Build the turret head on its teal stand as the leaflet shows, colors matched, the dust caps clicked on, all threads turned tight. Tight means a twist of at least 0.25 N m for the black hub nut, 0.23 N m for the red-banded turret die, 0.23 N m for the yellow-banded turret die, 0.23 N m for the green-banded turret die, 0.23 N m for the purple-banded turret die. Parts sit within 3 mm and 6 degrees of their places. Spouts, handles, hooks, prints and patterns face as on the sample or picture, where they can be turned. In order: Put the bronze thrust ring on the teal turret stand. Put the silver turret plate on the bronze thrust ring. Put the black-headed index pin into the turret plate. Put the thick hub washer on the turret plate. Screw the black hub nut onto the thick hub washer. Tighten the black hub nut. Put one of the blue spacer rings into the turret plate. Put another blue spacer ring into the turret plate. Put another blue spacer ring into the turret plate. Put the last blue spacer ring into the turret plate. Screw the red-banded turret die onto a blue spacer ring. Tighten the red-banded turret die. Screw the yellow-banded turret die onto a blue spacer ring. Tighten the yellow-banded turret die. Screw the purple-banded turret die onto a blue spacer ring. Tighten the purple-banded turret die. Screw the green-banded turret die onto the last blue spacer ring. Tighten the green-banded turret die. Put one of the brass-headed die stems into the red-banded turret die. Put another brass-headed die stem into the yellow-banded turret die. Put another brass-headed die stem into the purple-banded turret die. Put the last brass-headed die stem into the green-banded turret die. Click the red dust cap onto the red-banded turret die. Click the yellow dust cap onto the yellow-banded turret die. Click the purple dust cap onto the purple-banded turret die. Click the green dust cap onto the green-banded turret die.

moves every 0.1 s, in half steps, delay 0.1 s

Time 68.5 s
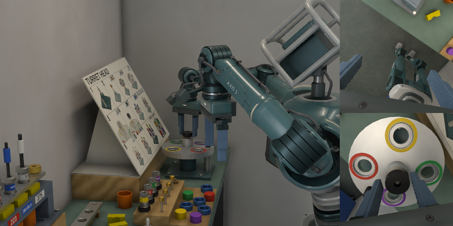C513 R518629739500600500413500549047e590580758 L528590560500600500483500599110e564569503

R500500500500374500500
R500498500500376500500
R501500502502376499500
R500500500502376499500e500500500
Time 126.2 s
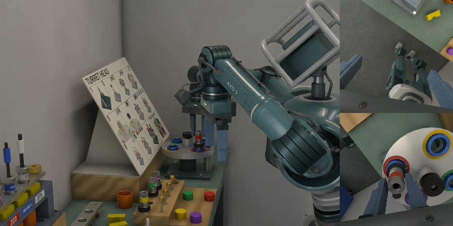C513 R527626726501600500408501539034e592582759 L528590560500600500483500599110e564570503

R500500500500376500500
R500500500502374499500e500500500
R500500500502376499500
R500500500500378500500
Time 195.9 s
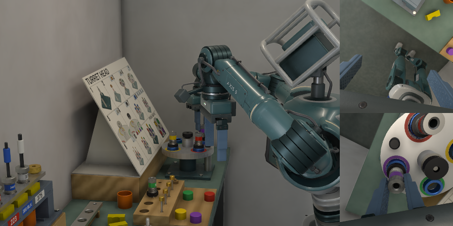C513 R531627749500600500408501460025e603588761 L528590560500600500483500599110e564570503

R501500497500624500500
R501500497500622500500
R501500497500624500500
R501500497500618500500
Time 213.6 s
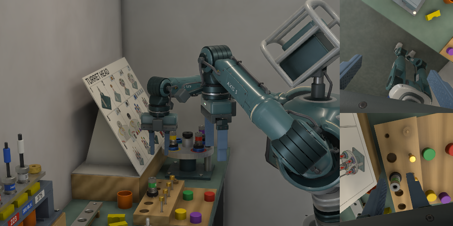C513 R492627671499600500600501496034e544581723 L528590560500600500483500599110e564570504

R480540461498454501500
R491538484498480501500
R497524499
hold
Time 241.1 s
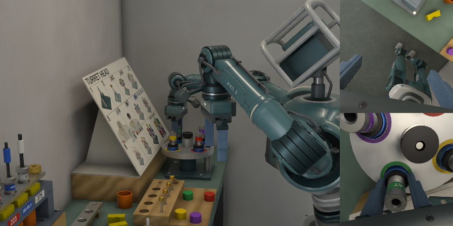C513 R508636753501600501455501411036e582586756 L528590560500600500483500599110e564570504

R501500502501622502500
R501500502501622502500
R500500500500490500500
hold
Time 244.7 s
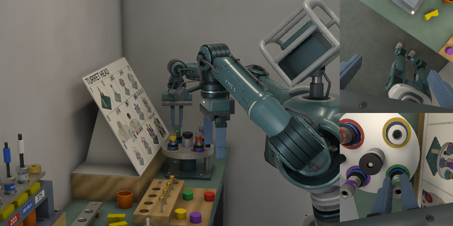C513 R507621743499600500401499487010e581580755 L528589561500600500483500599110e564569504

R494504421500400496500
R493510430499398498500
R496504424498400501500e476494486
R497504417500400500500
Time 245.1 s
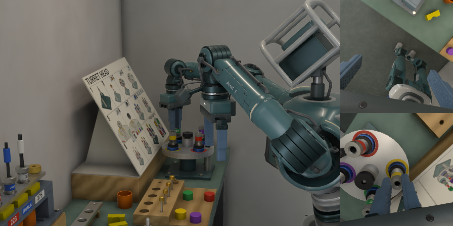C513 R506620725500600500435500424022e575579752 L528590560500600500483500599110e564570503

R496510420500400500500
R495516425500402500500
R495516425500402500500
R494516421500400500500
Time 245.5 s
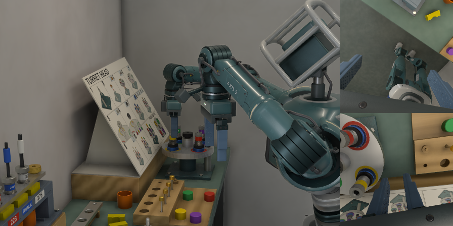C513 R505622708499600500502500400024e569579748 L528590560500600500483500599110e564570503

R494518421500400500500e462502473
R495522422500400500500e463500470
R496522424500400500500
R496522424500402500500
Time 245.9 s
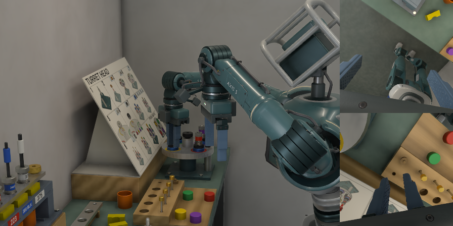C513 R504626692499600500568500426024e561579742 L528590560500600500483500599110e564570503

R495522422500402500500
R496530431500414500500
R496542445500428500500
R498544467500456500500
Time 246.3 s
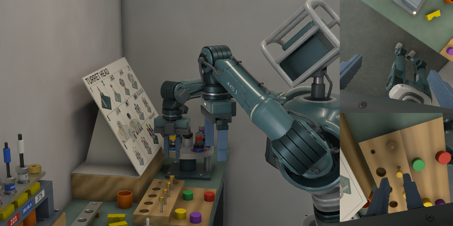C513 R503632677500600500599500483024e552582735 L528590560500600500483500599110e564570503

R499538487500482500500
R501522497
hold
hold
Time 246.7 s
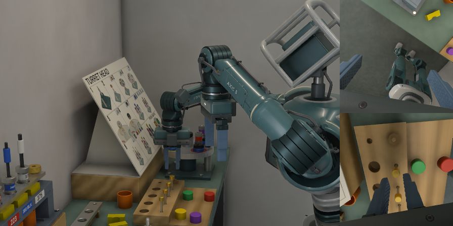C513 R503638674500600500600500497024e549586732 L528590560500600500483500599110e564570503

R500510500500498500500
R498522501
R498532501500496500500
R498532501
R500528500
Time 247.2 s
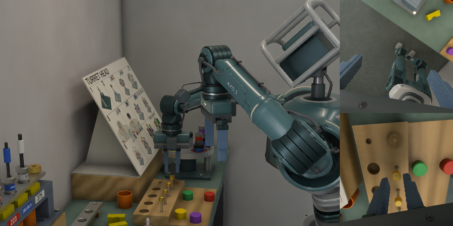C513 R503642674500600500600500499024e549588733 L528590560500600500483500599110e564570503

R500522500
R500512500
hold
hold
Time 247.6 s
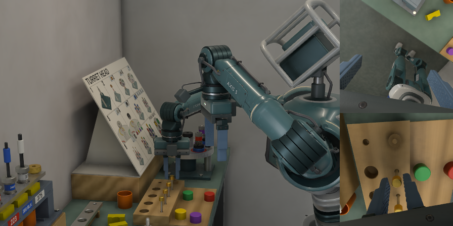C513 R503647674500600500600500499024e549590733 L528590560500600500483500599110e564570503

hold
R500500500500500500484
hold
hold
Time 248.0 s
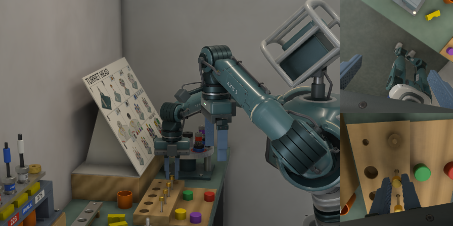C513 R503647674500600500600500499015e549590733 L528590560500600500483500599110e564570503

hold
R500490500
R500474500
R502450508e506472503
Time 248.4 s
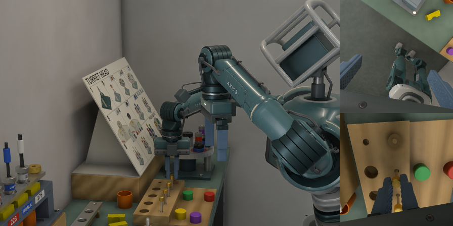C513 R503646674500600500600500499014e549590733 L528590560500600500483500599110e564570503

R508428518e515460510
R517420539
R528426558
R535432574
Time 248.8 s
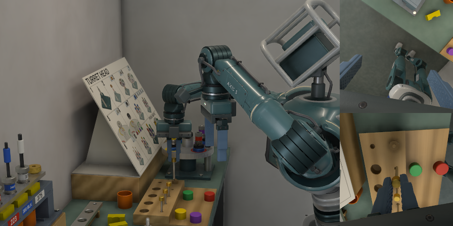C513 R505631679499600499600501499014e552583735 L528590560500600500483500599110e564570503

R537436578
R536436581
R535438579
R535438579
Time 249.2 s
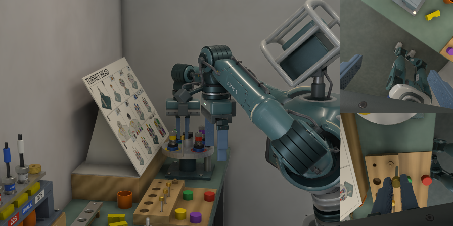C513 R513618696499600499600501500014e564580745 L528590560500600500483500599110e564570503

R535438579e558484529
R535438579e562474525
R537438578e562470520
R536448576e558478518
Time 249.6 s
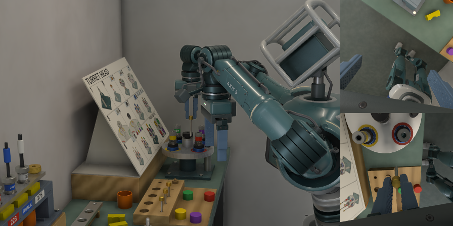C513 R521605713499600499600501500014e577576752 L528590560500600500483500599110e564570503

R534464573e554486515
R525490557e544496512
R512516530
R502524508
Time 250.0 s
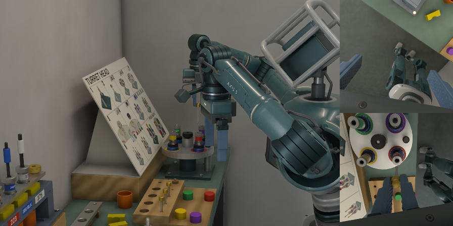C513 R527599726499600499600501500014e589573755 L528590560500600500483500599110e564570503

hold
R499504498
hold
R500500500
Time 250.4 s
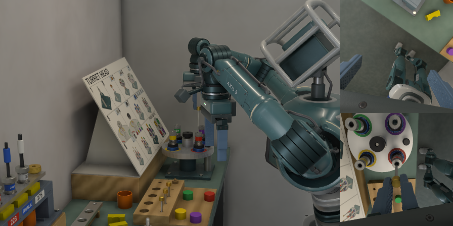C513 R527602726500600499600500500014e590574756 L528590560500600500483500599110e564570504

hold
R500508500
R503522501
R503532501
R500534500
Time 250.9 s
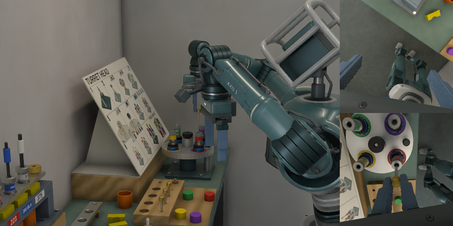C513 R527605726500600499600500500014e590575757 L528590560500600500483500599110e564570504

R499538498
R499546498
R500554500
R500552500
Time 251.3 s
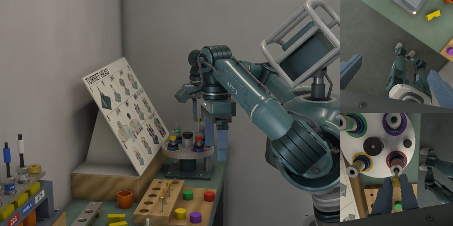C513 R527614726500600499600500500014e591579758 L528590560500600500483500599110e564570504

R500544500
R500532500
R500520500
hold
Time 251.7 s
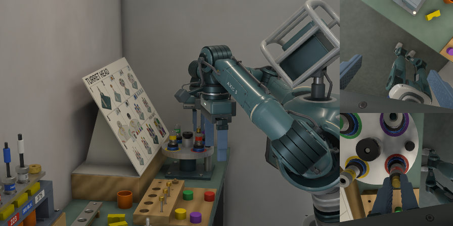C513 R527622726500600499600500500014e593582759 L528590560500600500483500599110e564570504

hold
R500502500500500500510
R500502500500500500509
hold
hold
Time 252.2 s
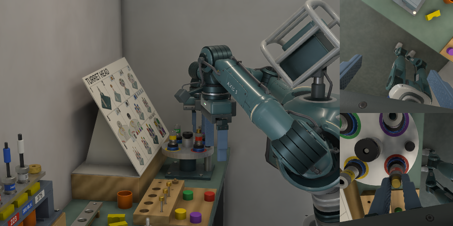C513 R527623726500600499600500500024e593583759 L528590560500600500483500599110e564570504

R500496500
R499480498e498486497
R497466490
R487466464
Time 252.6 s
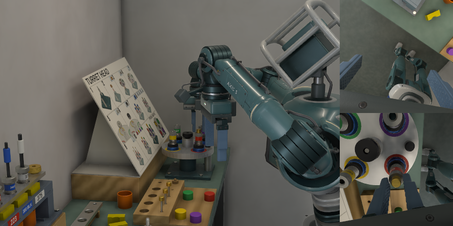C513 R527621726500600499600500500023e593582759 L528590560500600500483500599110e564570504

R474476434
R464496412
R462514404
R463524401e427478460
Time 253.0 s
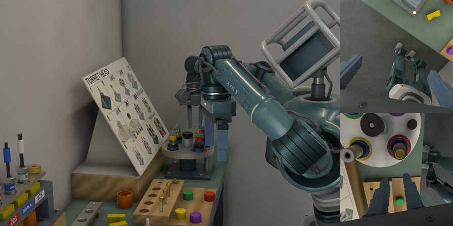C513 R522617714500600500600500500023e584576755 L528590560500600500483500599110e564570504

R463526401e429478455
R461526402e426484450
R461528402e426492445
R461526402e429492439
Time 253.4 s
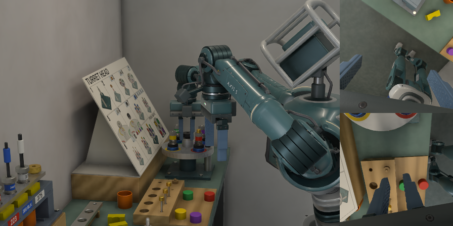C513 R514622693500600500600500500023e568572745 L528590560500600500483500599110e564570504

R463526401e431496433
R463526401e435498429
R463528406
R468534419
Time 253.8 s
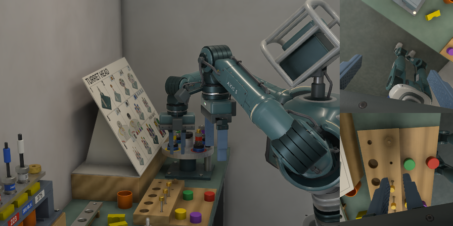C513 R506627673500600500600500500023e553571731 L528590560500600500483500599110e564570503

R475542436
R485544465
R492540486
R499522498
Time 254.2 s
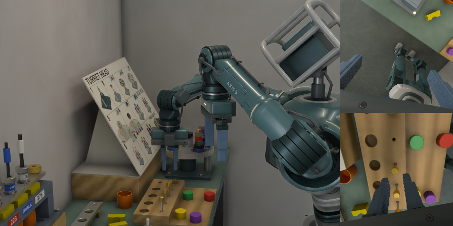C513 R501635659500600500600500499023e544575720 L528590560500600500483500599110e564570504

hold
R500500500
hold
R498502501
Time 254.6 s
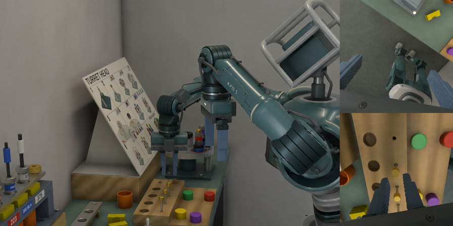C513 R501638659500600499600500500023e544576720 L528590560500600500483500599110e564570504

R499510503
R499520503
R498530501
R498532501
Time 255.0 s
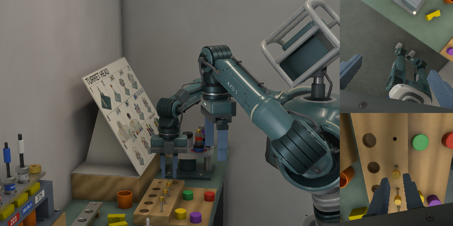C513 R500641659500600500600500499023e543577720 L528590560500600500483500599110e564570503

R498528501
R500522500
R500514500
hold
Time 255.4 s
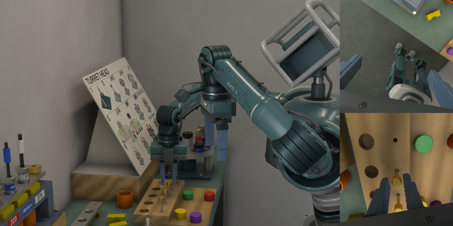C513 R500647659500600500600500499023e543580720 L528590560500600500483500599110e564570503

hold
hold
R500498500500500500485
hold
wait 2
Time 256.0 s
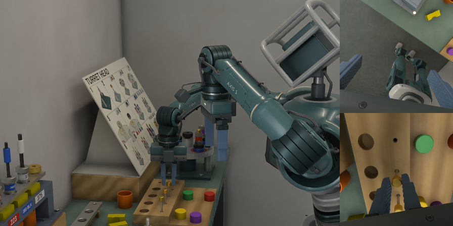C513 R500647659500600500600500499015e542580720 L528590560500600500483500599110e564570503

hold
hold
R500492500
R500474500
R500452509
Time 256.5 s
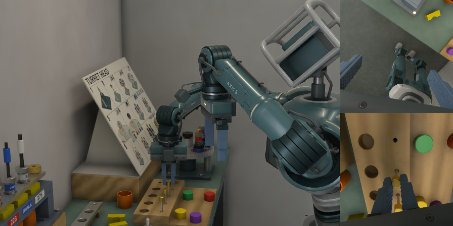C513 R500646659500600500600500500014e543580720 L528590560500600500483500599110e564570503

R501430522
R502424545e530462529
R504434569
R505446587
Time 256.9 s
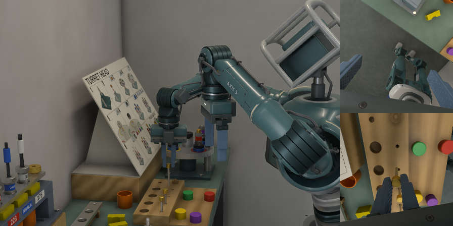C513 R500632666499600499600501500015e546574723 L528590560500600500483500599110e564570504

R505448596
R505446596
R504448594
R503448592
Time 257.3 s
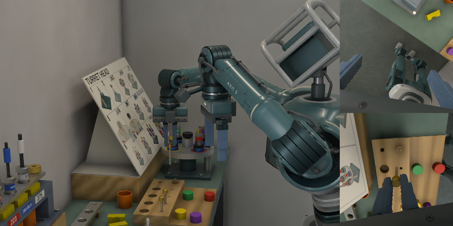C513 R502621685500600499600500500014e556571734 L528590560500600500483500599110e564570504

R504448594e541488532
R504448594e542488529
R504448594e536490523
R503446592 L500500500
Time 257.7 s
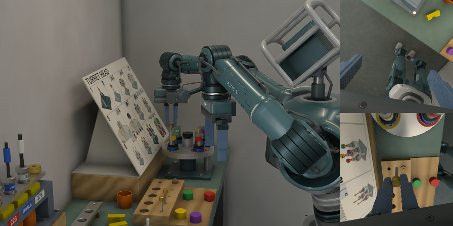C513 R503610705500600499600500500014e565569742 L528590560500600500483500599110e564570503

R503444592
R503452588
R505466582
R504490560
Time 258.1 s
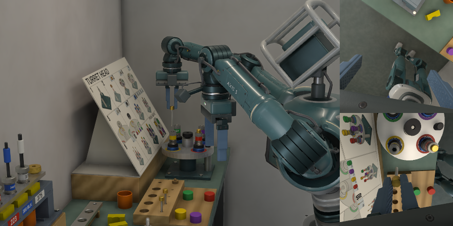C513 R504599724500600499600500500014e571568745 L528590560500600500483500599110e564570504

R501516530
R499526510
hold
R500504500
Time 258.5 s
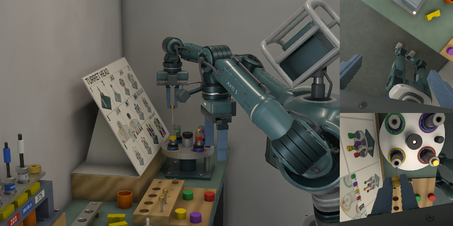C513 R504602730500600499600500500014e573570747 L528590560500600500483500599110e564570504

hold
hold
R500514500
R501528502
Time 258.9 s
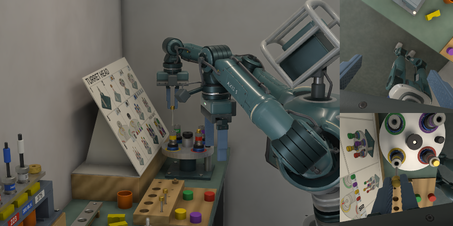C513 R504602730500600499600500500014e573570748 L528590560500600500483500599110e564570504

R502534503
R501534502
R499542498
R500550496e504512507
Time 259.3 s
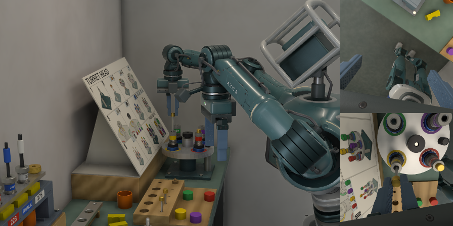C513 R504609730500600499600500500014e574573749 L528590560500600500483500599110e564570504

R500554496
R500548496
R501536497
R499526498
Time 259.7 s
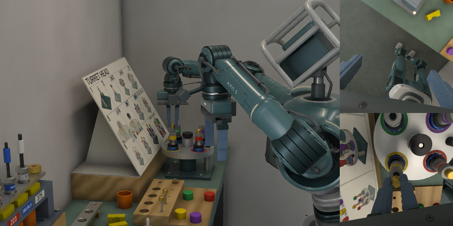C513 R504620729500600499600500500014e575576751 L528590560500600500483500599110e564570504

R499512498
hold
hold
R502500499500500500510
R502500499500500500509
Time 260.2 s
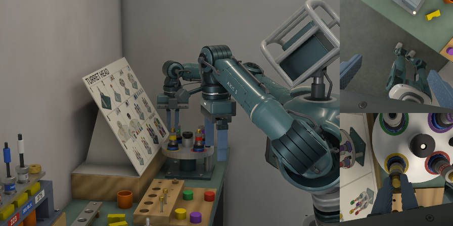C513 R504622729500600499600500500014e575578751 L528590560500600500483500599110e564570504

hold
hold
R499490498
R498474497
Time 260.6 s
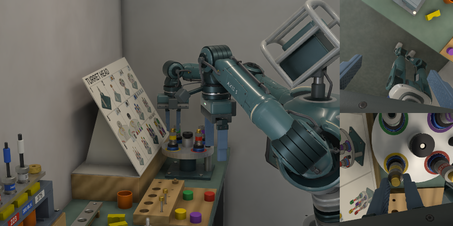C513 R504622729500600499600500500023e575578751 L528590560500600500483500599110e564570504

R497468474
R496476440
R494492412
R493506398e464484472
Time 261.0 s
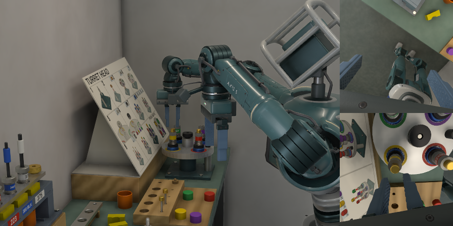C513 R504617723500600499600500500023e573575749 L528589560500600500483500599110e564570504

R493518394e459486468
R495520393e457490464
R493522394e452494460
R492522392e451494454
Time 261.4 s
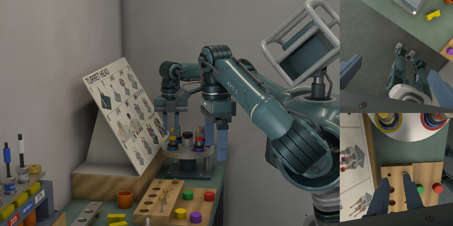C513 R502619702500600500600500500023e564573743 L528590560500600500483500599110e564570504

R492522392e450492448
R493522394
R493520394
R493520394
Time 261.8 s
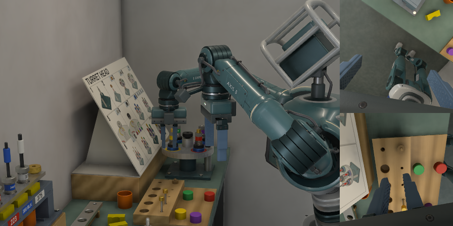C513 R500624679500600500600500500023e553571732 L528590560500600500483500599110e564570504

R493520394
R492520392
R494526403
R495536418e470512439
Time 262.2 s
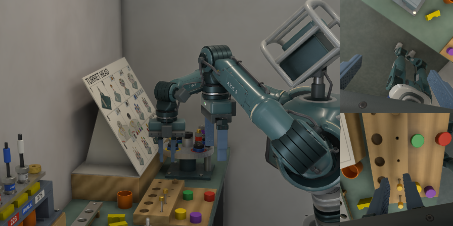C513 R499628657500600500600500500023e543572717 L528590560500600500483500599110e564570504

R496542445498500501500e480510456
R499542473e489514481
R501532493
hold
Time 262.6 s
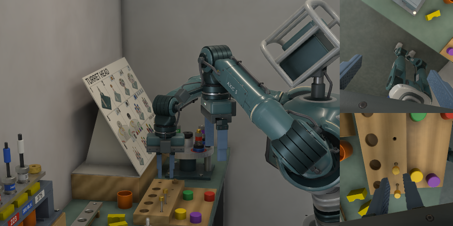C513 R498636644500600500600500499023e539574707 L528590560500600500483500599110e564570504

R498502501
hold
hold
R498510501
R498522501
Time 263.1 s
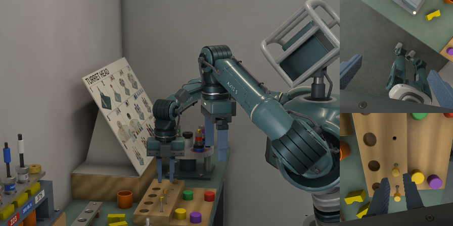C513 R498638644500600499600500499023e538575707 L528590560500600500483500599110e564570504

R498530501500498500500
R498532501
R498530501
R500524500
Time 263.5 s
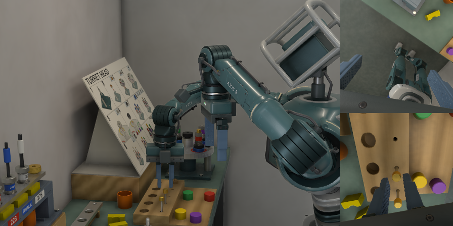C513 R498644644500600499600500500023e538578707 L528590560500600500483500599110e564570504

R500512500
R500504500
hold
hold
R500500500500500500485
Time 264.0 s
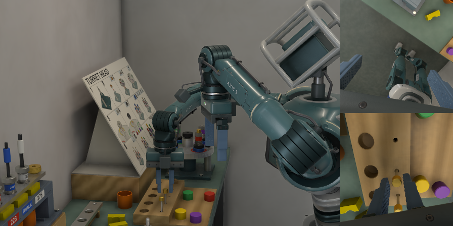C513 R498647644500600499600500500023e537580707 L528590560500600500483500599110e564570504

hold
hold
hold
R500490500
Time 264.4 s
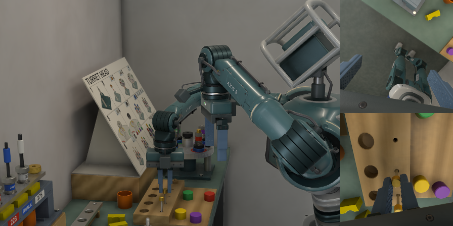C513 R498647644500600499600500500014e537580707 L528590560500600500483500599110e564570504

R500472500
R503450510
R507430526
R515428551
